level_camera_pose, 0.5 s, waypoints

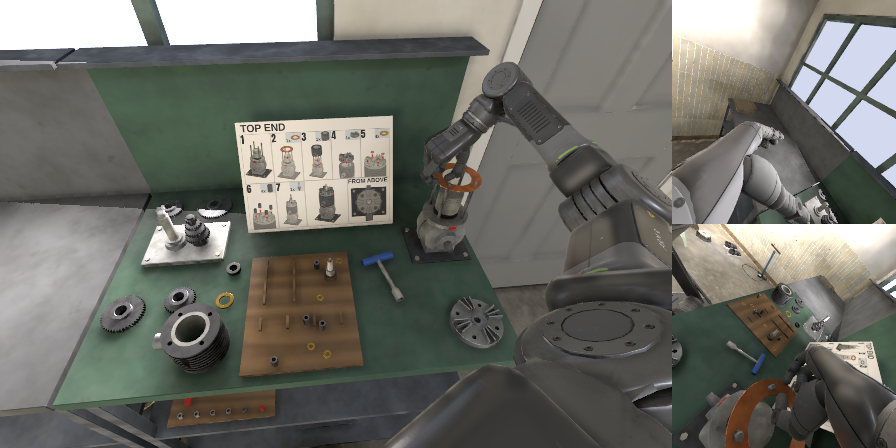R 233 447 572, 2 100 5, -95 3 -30, 6, tips 18 30 107, 18 60 108, 7 44 68, -10 41 61, -21 40 55. L -454 41 -33, 7 43 90, 100 3 -9, 96, tips 15 12 123, 21 -106 124, 4 -106 125, -13 -107 122, -28 -104 102. Base. Head -34 45. Camera 1473, 0 71 70, 100 0 0
R558612393502600505405503470006t500500500i500500500m500500500r500500500l500500500 L387510242507543590600503491096t500500500i500500500m500500500r500500500l500500500 B500500500 E500500

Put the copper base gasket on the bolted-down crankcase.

R558619393502600505405503470000t500502498i501495498m500500501l501500500 L387510242507544590600503491096
